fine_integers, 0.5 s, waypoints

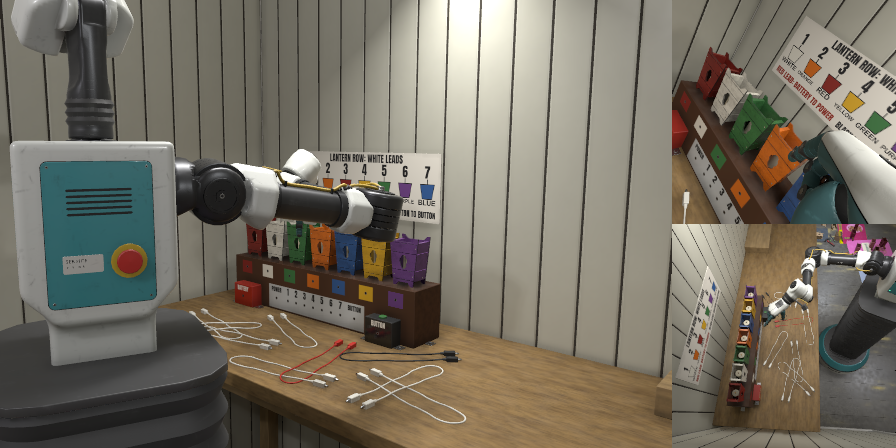R 496 -554 309, 29 -10 -95, 77 -56 30, 72, tips 15 -12 123, 15 106 124, 6 44 74, -10 40 67, -21 39 59. Base. Camera -941 58 530, 89 -44 -14, -44 -90 0
49563,-55427,30930,25715,13327,3113,7191,1509,-1229,12299,1530,10556,12375,598,4369,7428,-1003,4002,6653,-2106,3933,5948,0,0,0

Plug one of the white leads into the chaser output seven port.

48566,-56977,23184,27561,9803,3188,7163,1492,-1200,12307,1558,10563,12422,601,4367,7418,-1009,4016,6674,-2159,3924,5940,4,-3,3
